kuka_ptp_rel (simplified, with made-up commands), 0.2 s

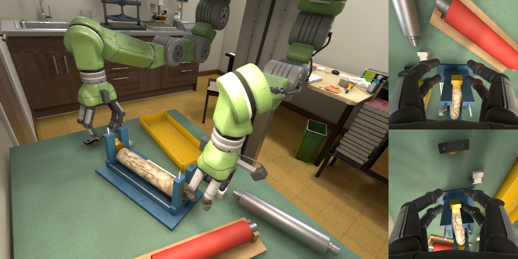R joints 0 40 42 26 133 138 -45, 665 -174 969, 0 10 -100, -100 10 1, 39, tips 19 -27 146, 18 28 147, -18 28 147, -18 -28 147. L joints 1 35 52 20 134 136 -51, 650 189 963, -1 -9 -100, 100 0 -1, 52, tips 18 34 146, 18 -34 146, -18 -33 146, -18 34 146. Torso joints 690. Base. Camera 955 312 1336, -72 -43 -54, -57 81 11

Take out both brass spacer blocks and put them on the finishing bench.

R: PTP_REL {A1 -0.07, A2 -1.05, A3 0.80, A4 0.00, A5 0.69, A6 -0.56, A7 -3.78}
R: GRIP(39.1)
L: PTP_REL {A1 -1.10, A2 2.99, A3 -3.43, A4 -0.16, A5 1.12, A6 -1.30, A7 2.00}
L: GRIP(51.8)
